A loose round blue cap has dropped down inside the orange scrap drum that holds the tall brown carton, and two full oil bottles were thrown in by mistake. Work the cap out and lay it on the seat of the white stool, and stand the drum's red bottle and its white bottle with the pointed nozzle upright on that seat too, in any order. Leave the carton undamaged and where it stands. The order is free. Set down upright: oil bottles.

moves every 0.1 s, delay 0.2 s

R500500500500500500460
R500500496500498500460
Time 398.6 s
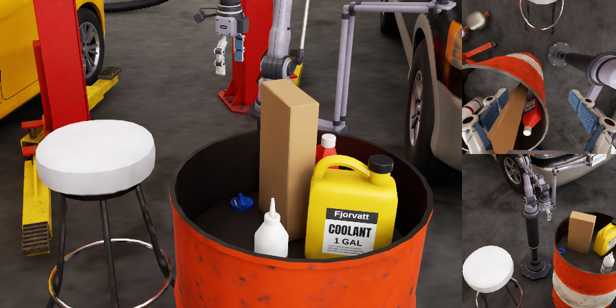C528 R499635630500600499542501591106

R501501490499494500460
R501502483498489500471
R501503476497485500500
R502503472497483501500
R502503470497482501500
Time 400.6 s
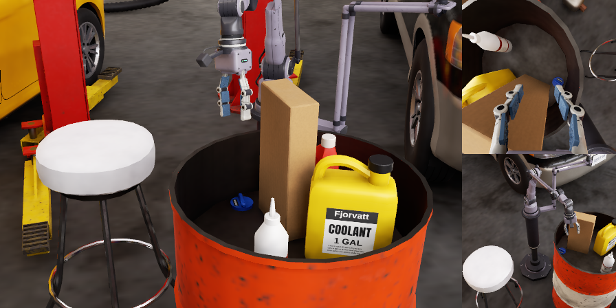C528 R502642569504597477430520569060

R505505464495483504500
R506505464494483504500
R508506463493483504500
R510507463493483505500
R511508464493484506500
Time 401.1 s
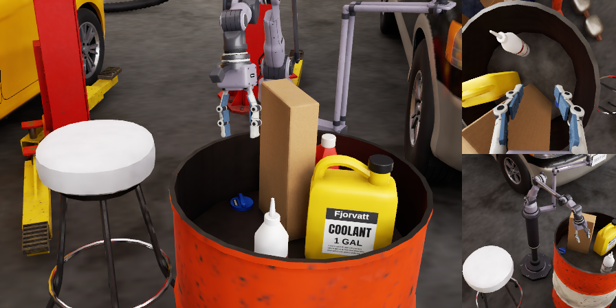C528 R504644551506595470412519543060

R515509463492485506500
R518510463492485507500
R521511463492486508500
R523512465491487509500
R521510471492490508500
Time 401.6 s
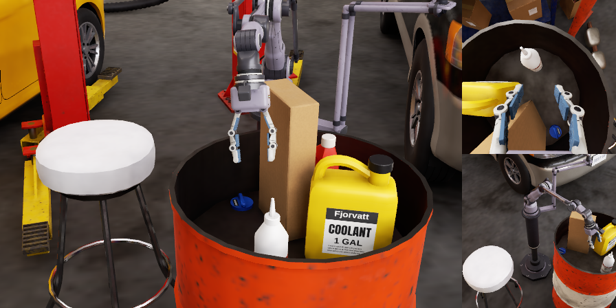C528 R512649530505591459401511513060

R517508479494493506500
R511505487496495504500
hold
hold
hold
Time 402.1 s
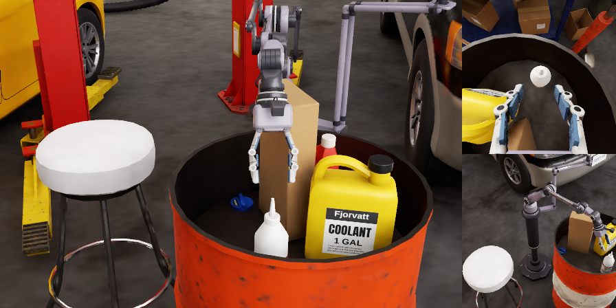C528 R520653518501587450400499497060

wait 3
R499500500
hold
hold
R500500500500500499537
R497502501500497498500
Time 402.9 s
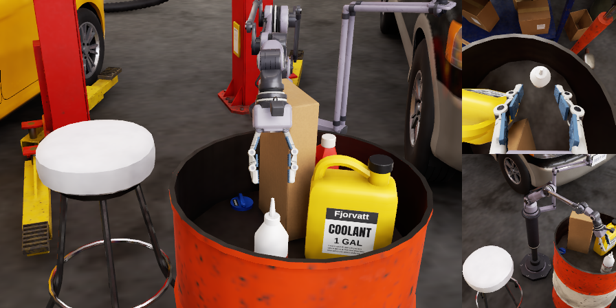C528 R520653518501586450400500497060

R493504503499492498500
R489506505498488496500
R486507506497485495500
R484508506495483495500
R484508506493483495500
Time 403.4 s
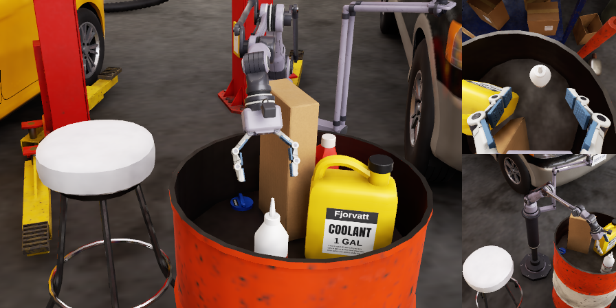C528 R516655519512585449401504484097

R484508506492484495500
R484508506491484495500
R484508505490485495500
R484508506489485495500
R485508506488487496500
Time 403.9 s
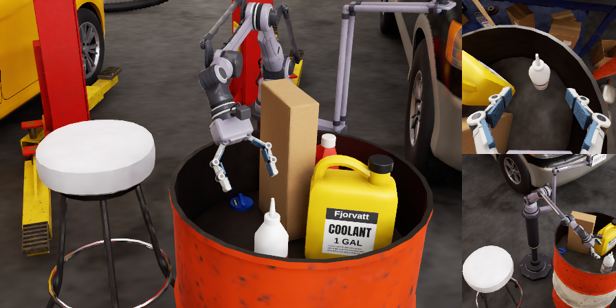C528 R508660523536575444412507454097

R485507505488489497500
R489505504490491498500
R492504503493494498500
R496503502496497499500
hold
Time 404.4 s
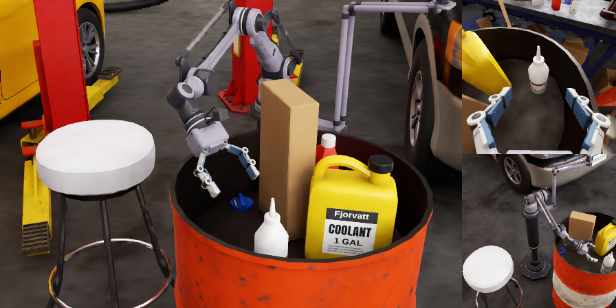C528 R501663526552560439424500435097

hold
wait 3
R501500499
hold
hold
hold
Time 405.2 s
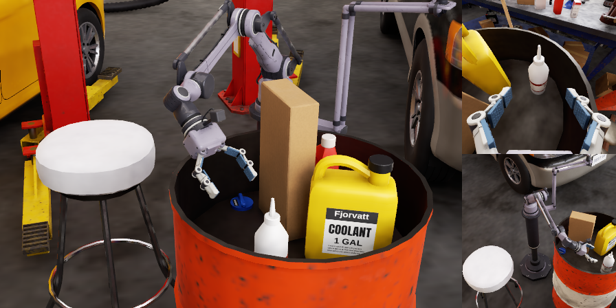C528 R500664526553559439425499434097

R506507493501499500500
R513514486
R521521478
R526527473
R528529471500500499500
R526528472
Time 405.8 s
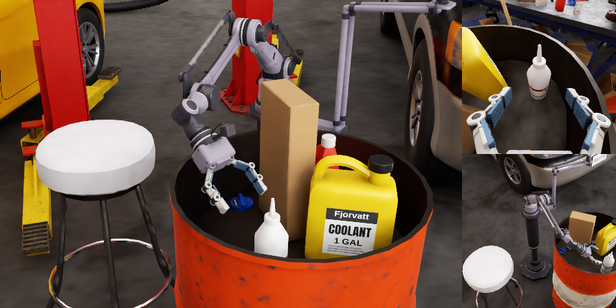C528 R508672517554559440425500433097

R521523477
R515516484
R510511489
R507507493
R504504497
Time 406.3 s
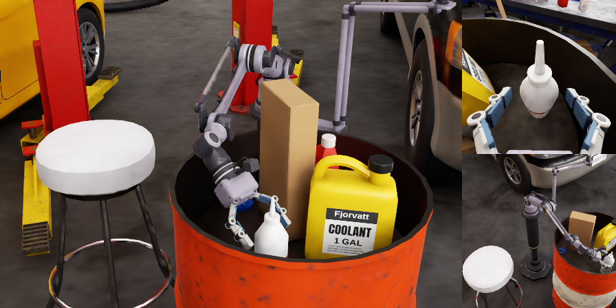C528 R518683506554559440426501433097

hold
hold
R499500500500500500460
R500500500500500500460
R500500500500500500460
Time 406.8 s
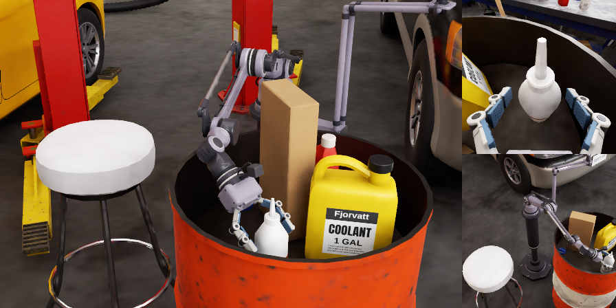C528 R519684504554559440425501433097

R500500500500500500460
R500500500500500500490
R500500500500500501490
R500499500500500501490
R500494500
R500488500
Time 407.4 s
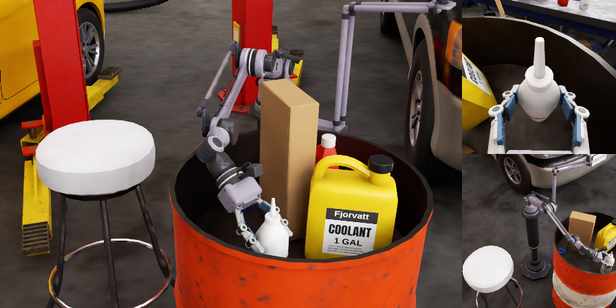C528 R519684504554559440425501433069

R500479500
R500472500
R499474500
R500481500
R500489500
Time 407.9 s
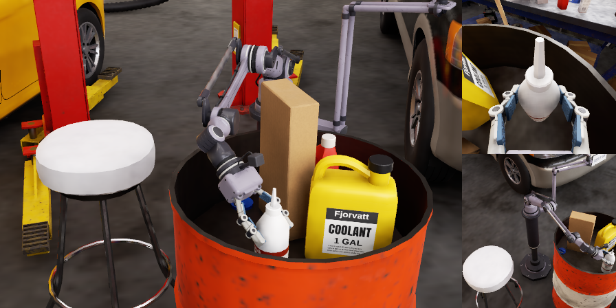C528 R519677504554559440425500433069

hold
hold
hold
R498488503
R495476506500501500500
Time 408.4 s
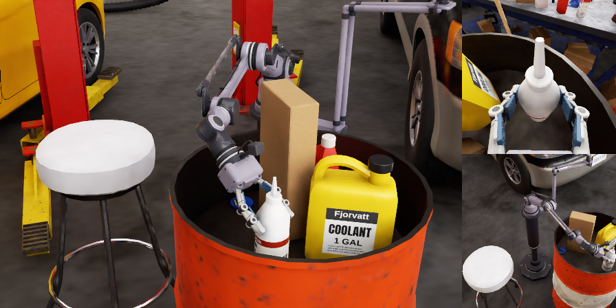C528 R519672504554559440425500433069

R488467514500504500500
R482463522500506499500
R477464529500507499500
R474466532500508500500
R472469535499509500500
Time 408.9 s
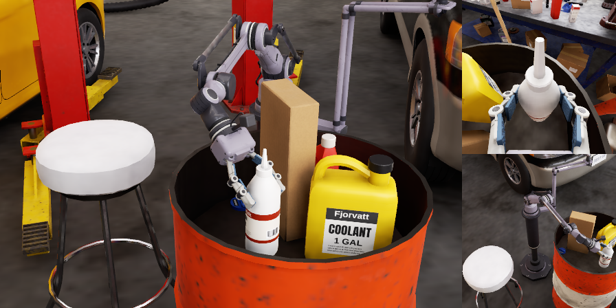C528 R513657512550559437421501438069

R472471536499509500500
R471473537500509500500
R470475536500510500500
R469476538500511500500
R470478539500511499500
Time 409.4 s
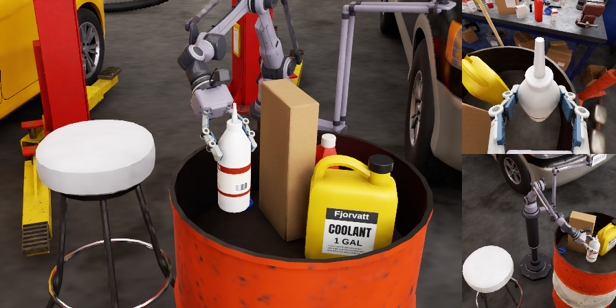C528 R498642532538559429412500453069

R468480539500511499500
R468483539500511500500
R467485540500512500500
R467487540500513500500
R466490541500514500500
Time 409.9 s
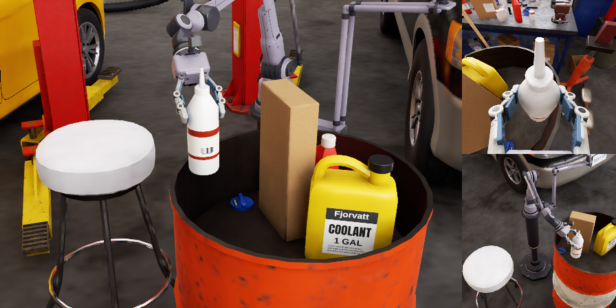C528 R480631556520559422403501475069

R466492542500514500500
R466495541500514500500
R465497541500515500500
R465499541500515501500
R465500541500515501500
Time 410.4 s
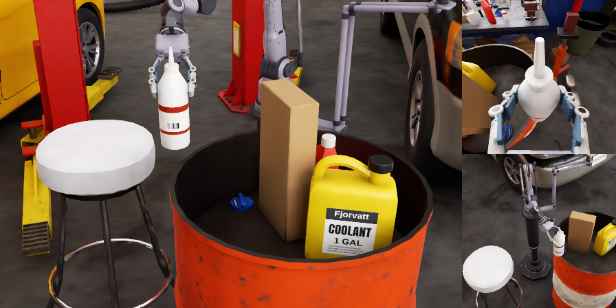C528 R464628576501559419400501499069

R465502541500515500500
R465504542500516500500
R465505541500516500500
R465506541500516500500
R465507541500516500500
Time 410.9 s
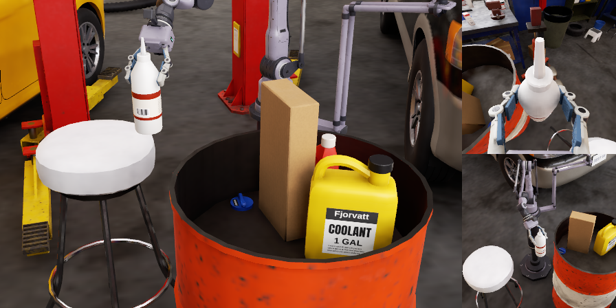C528 R445630599478559422404500528069

R466508542500516500500
R465508542501516501500
R465509542501517500500
R466509540500516500500
R466510540500516500500
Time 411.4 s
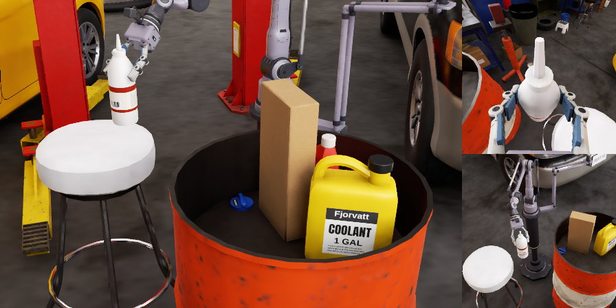C528 R426635622455559433417500555069

R466511541500516500500
R466511541500516500500
R466511541501515501500
R467512541501515501500
R467513541500515500500
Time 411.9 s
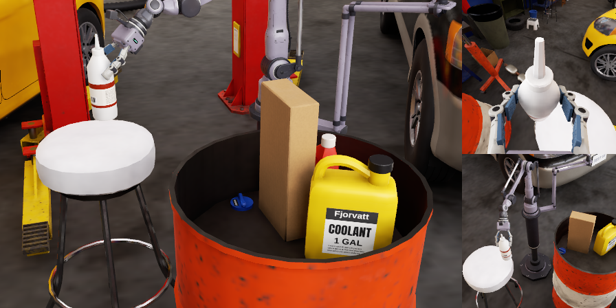C528 R408641645438559449437501578069

R467513541500514500500
R468514540500514500500
R468515540500514500500
R468517540501513500500
R470521538501512500500
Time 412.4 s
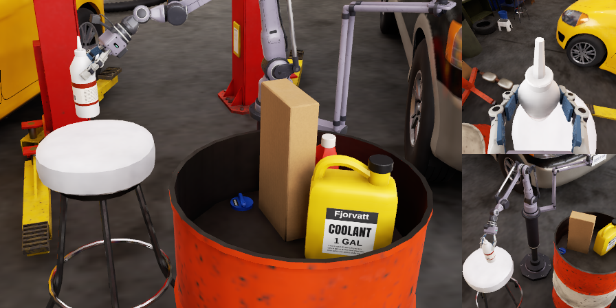C528 R390649667426559467460500592069

R473528534500511500500
R478534528500509500500
R486536518501506500500
R494534508
R499525503500501500500
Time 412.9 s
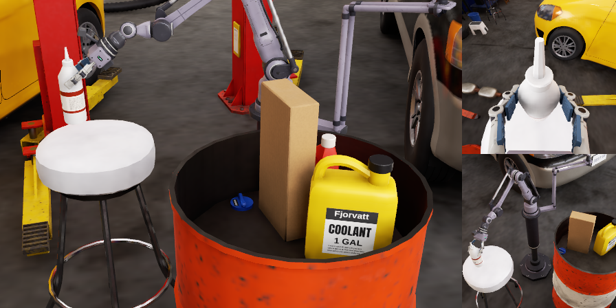C528 R376664686421559483479500598069

R501515501
R501507500
hold
hold
hold
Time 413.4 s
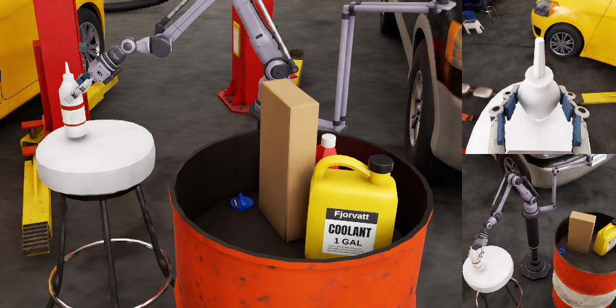C528 R375675687421559484480500598069

hold
hold
R500498500
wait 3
R500500500
R500502500
R501504500
R501504500
R501504500
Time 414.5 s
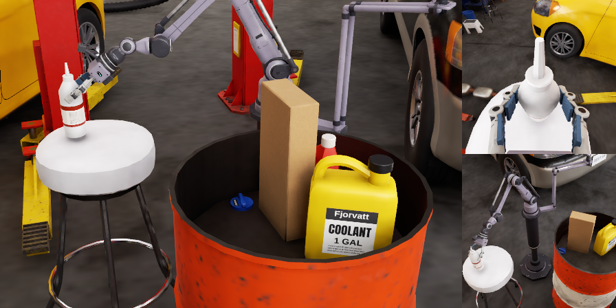C528 R374675687421559484480500598069

R500504500
R500505500
R501505500
R501504500
R501499500
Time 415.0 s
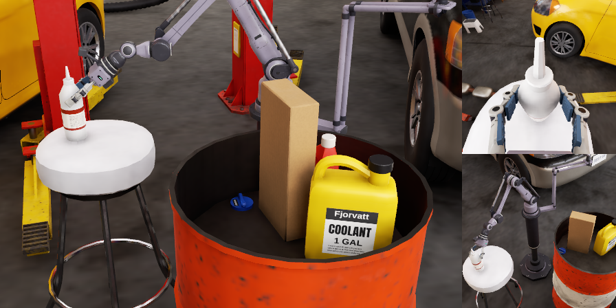C528 R374678687421559484480500598069

hold
hold
hold
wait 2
R500500500500500500528
hold
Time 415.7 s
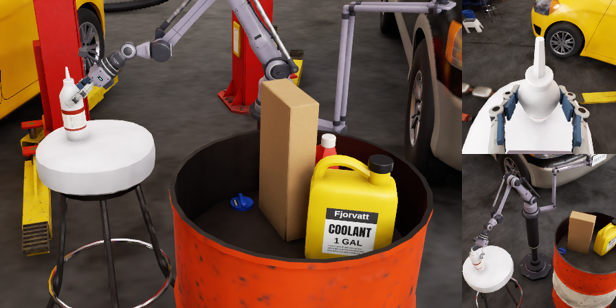C528 R375678687421559484480500598069

hold
hold
hold
hold
hold
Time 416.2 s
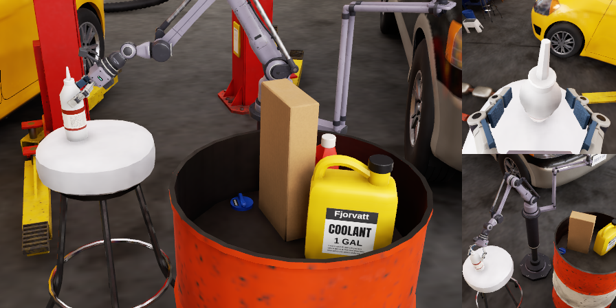C528 R375678687421559484480500598097

R509494502
R519486504
R531479504500500499500
R541476501500499498500
R548479495500498497500
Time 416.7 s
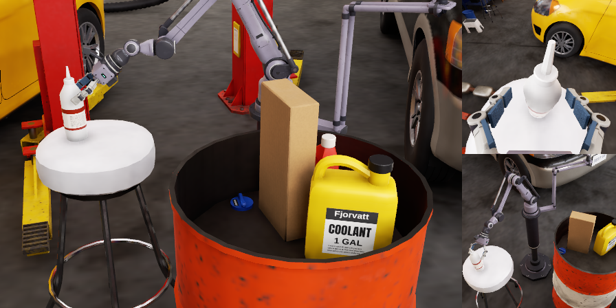C528 R379675688421559484480500598097

R550485489500498495500
R550490484500497494500
R551492480500496493485
R550494478500496492500
R550496476500495492500
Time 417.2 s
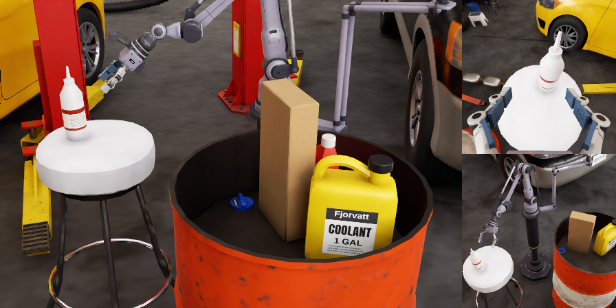C528 R404666684426565482477501597097

R550497476501494493500
R550497476501493492500
R550497476501492492500
R550497476501492492500
R550497476502491493500
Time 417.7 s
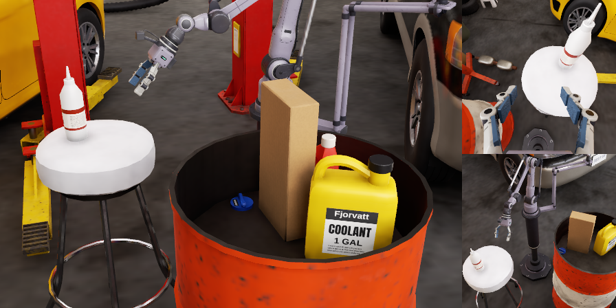C528 R431664671438575476468504595082

R550497476502490493500
R551498476502489493500
R551498476503487493500
R550497476503486493500
R551497477503485493500
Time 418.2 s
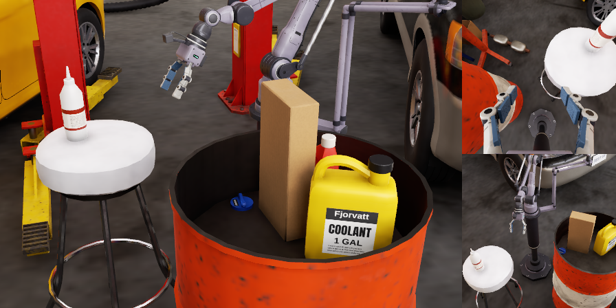C528 R462662657455584469451505587082

R552498478504484494500
R552498478504483495500
R551497479504482495500
R550497480504481496500
R549498481504481497500
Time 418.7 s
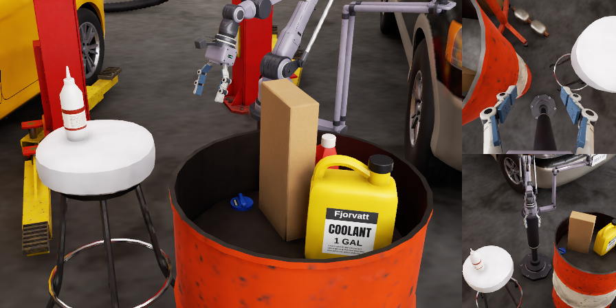C528 R486661646471590466431505573082

R547498481504481497500
R546498480504480497500
R544498479504480498500
R544498477504480498500
R544498475504481499500
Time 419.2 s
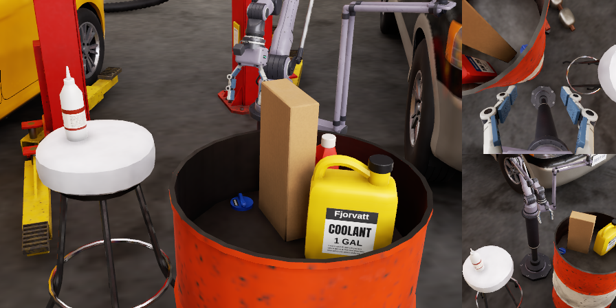C528 R514660635489594467409504542082

R545498471504481499500
R545498468504481500500
R544498466503482500500
R543498464503483500500
R541498463504484500500
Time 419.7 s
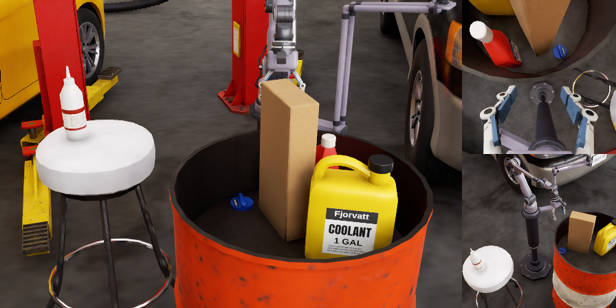C528 R535659622499596472401502512082

R539499464503486501500
R531499470502490501500
R522499478502493500500
R511500488
hold
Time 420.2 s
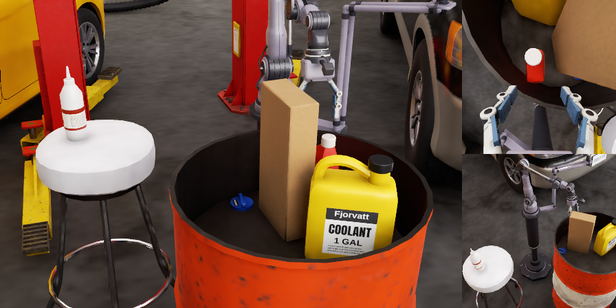C528 R556658603503598479401500485082

hold
R500500499
R500501499
R500509497
R500518493499500501500
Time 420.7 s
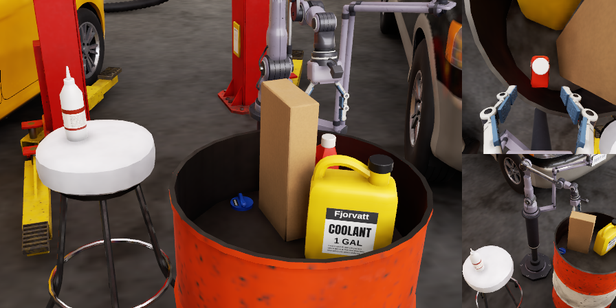C528 R558658600504598480402501482082

R500529490
R501538489
R501542490
R501540491
R501531493
